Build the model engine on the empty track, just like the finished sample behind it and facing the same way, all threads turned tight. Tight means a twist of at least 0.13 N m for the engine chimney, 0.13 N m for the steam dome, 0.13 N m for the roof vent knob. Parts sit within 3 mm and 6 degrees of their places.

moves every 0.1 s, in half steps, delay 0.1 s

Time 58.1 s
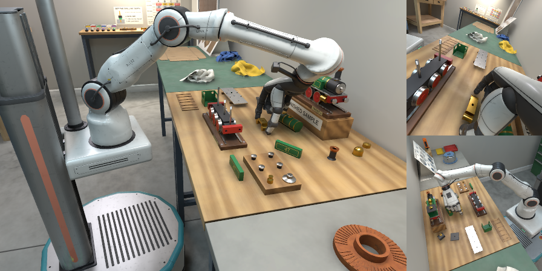C529 R557596449476597496486501599059t522511676i521622678m509562605r486557594l470556585e483520447

Rt499503500i500498500
R497504500t500506500i500496500
hold
Ri500496500
Rt499505500i500495500
Rt499505500
Rt499505500i500495500
Ri500495500
Rt499505500i500495500
Ri500495500
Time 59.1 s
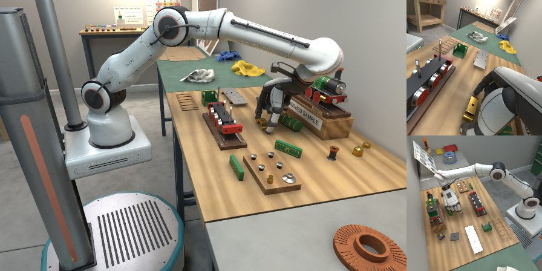C529 R557596450476597496486501599052t522515677i521616678m509562605r486557594l470556585e483520447

Rt499500500i500495500
Ri500495500
Ri500495500
Ri500495500
Ri500495500
Ri500495500
Ri500494500
hold
Ri500494500
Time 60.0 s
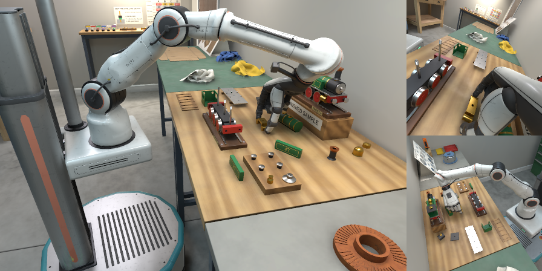C529 R557596450476597497486500599050t522514677i521609678m509562605r486557594l470556585e483520447

Ri500494500
Rt500506500i501494499m500500499r500500499l500500499
Rt500512499i501490498m500500496r500500496l500500496
R497502497t500516499i501487498m500500495l501500496
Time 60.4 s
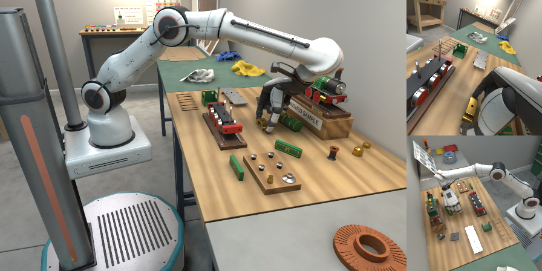C529 R557596450476597496486500599047t522515677i522606678m509562605r486557593l470556584e483520447

R496486499500502500500m500500495r500500496l501501496
R494468498500506500500t500516499i501486498m500500495r500500496l501501496
R486454491500516500500t501515499i501485498m500500496r500500496
R479450485500526500500m500500496r500501496l500501497
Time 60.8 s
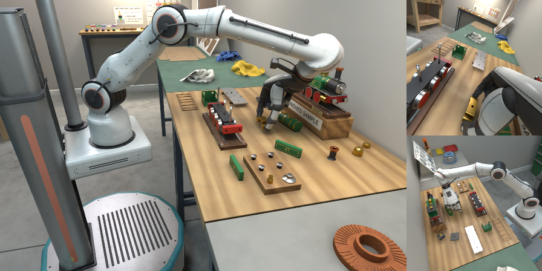C529 R555591449476597497492501600044t521518677i521605678m509562597r486557587l470557578e480517446

R474452481501532498500m500500496r500501496l500501497
R472452477501534498500m500500496r500501496l500501497
R472450477500534500500m500500496r499501496l500501497
R473450480500534500500
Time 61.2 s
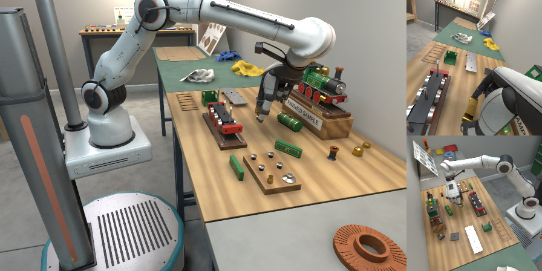C529 R550581444476597504517500598044t521518677i521604678m509562592r486558582l469558574e469508445

R471450478500534500500i502485497m500502498r499502498l500501498
R470450477500534500500
R471452478500534500500
R471452478498534499500t502516499m500501499r500502499
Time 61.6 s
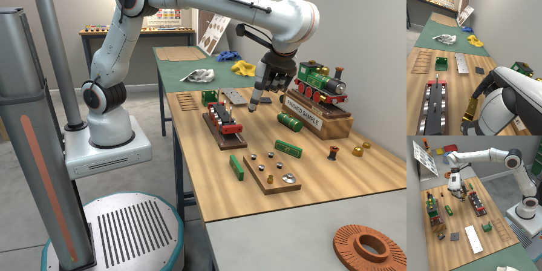C529 R545572440478597509540500592045t521518677i521604678m509564590r486559580l469559572e460502445

R471454478498534499500
R470456480500534500500
R470464480500534500500
R471474478498534499500
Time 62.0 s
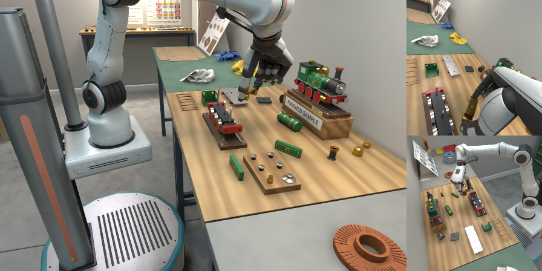C529 R538562435482597516565500576045t522518677i521604678m509565589r486561579l469559572e444494449

R471484478498534499500
R471492478499534502500
R473498480499534502500
R471500481498534499500
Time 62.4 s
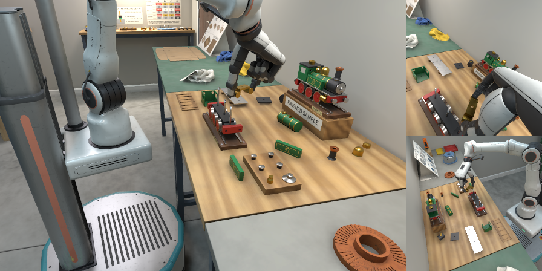C529 R533560431486597519581500559045t522518677i521604678m509565589r486561579l469559572e435491453

R470504480498534499500
R470510480498534499500t500516498
R473524480500532500500
R477534484499530502500
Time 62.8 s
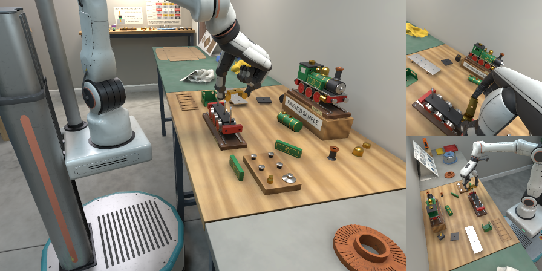C529 R527562427492597522594499535045t522518677i521604678m509565589r486561579l469559572e425489459

R483540489497522500500
R490536494497512500500
R493522496
R498506499498502499500
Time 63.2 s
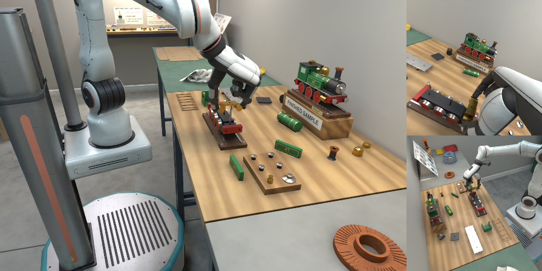C529 R524571424495597523598500521045t521518677i521604678m509565589r486561579l469559572e420489463

hold
hold
R505494504502498501500
R510490503
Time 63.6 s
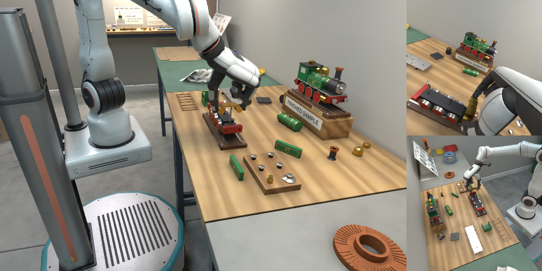C529 R525571425495597523598500521045t521518677i521604678m509565589r486561579l469559572e420489463

R506492502502500501500
R502496501
hold
hold
R500504500
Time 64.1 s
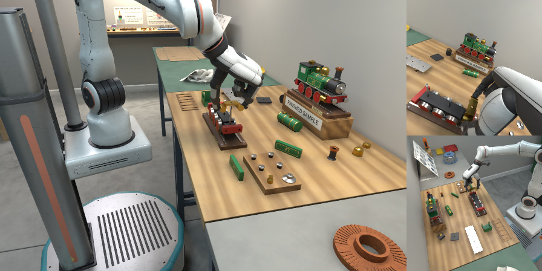C529 R526570425495597524598500521045t521518677i521604678m509565589r486561579l469559572e420489462

R500512500
R499522502
R499528502
R499536502
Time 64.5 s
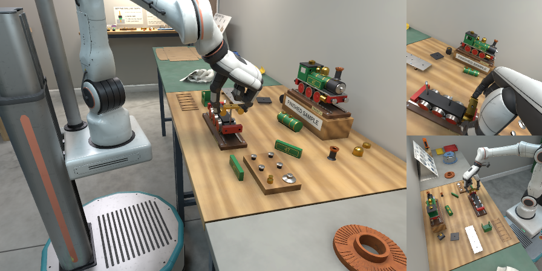C529 R526574425495597524598500521045t521518677i521604678m509565589r486561579l469559572e421489462

R500540500
R498544499
R497540500
R497530500
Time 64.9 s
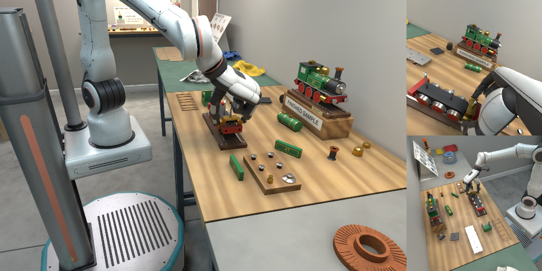C529 R526584425494597524598500521045t521518677i521604678m509565589r486561579l469559572e424489459

R499518502
R499508502500500500500
hold
hold
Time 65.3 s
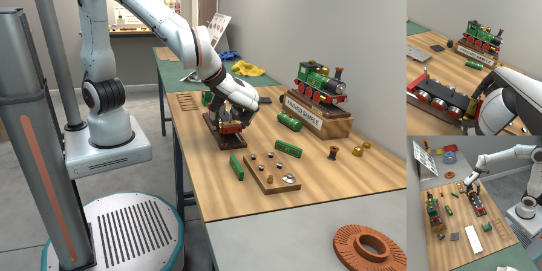C529 R526587425494597524598500521045t521518677i521604678m509565589r486561579l469559572e424489459

Rt501512499i502489498
Rt500504500i500496500
Rt500499500i500501500
Rt500499500
Rt500498500i500501500
Rt500498500i500502500
Rt500495500i500507500m500499503r500499502l500499502
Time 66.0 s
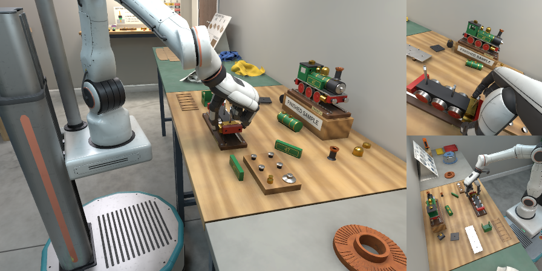C529 R526587425495597524598500521048t521516677i521607678m509565589r486561579l469559572e424489459

Rt500493500i500513500m500499508
Rt500497500m500499508r500497508l501497507
Rt500501500m500500509r500498506l501498504
R499498502t500503500m500499507l501498507
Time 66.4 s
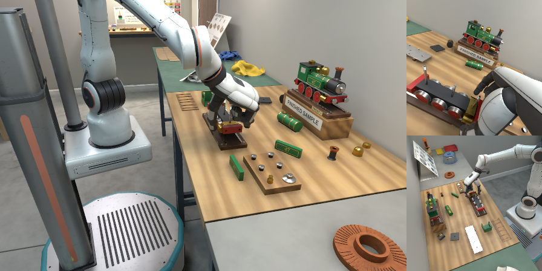C529 R526587425494597524598500521059t521511677i521619678m509563598r486558586l469556578e424489459

R499484502m500499506r500500503l501499506
R500466500m500499504
R500458500r500500503
R500458503r500500503l501500501
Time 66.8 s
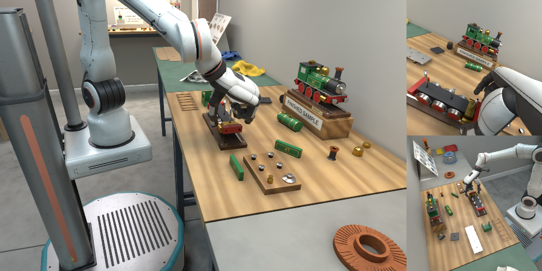C529 R526582425495597524598500521056t521513677i521620678m509562605r486558590l470555583e423489460

R501462514r500500503
R504466527r500500503l500500501
R503480537497500500500
R502492535
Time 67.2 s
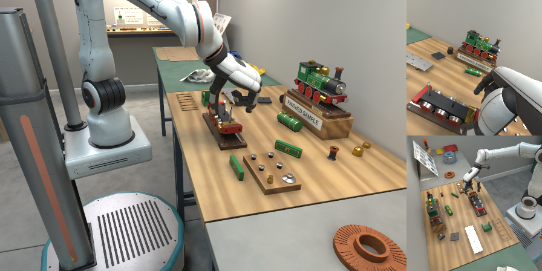C529 R526574430495597523598500521056t521513677i521620678m509562605r486558594l469555585e419489463

R502500523
R502500507
hold
hold
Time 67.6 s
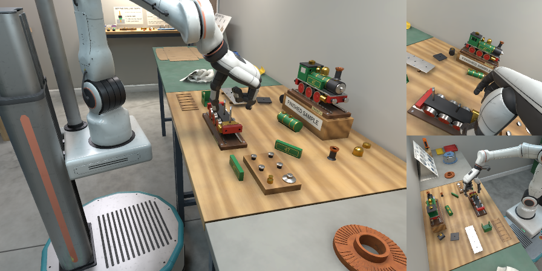C529 R527574432495597523598501521056t521513677i521620678m509562605r486558594l469555585e418489464

Ri501501500m500500501
Rt500493501i503509501m499501516
Rt500483501i507519501m498516545
Rt501476499i508520500m499556565
Rt501482498i509517498m501575551
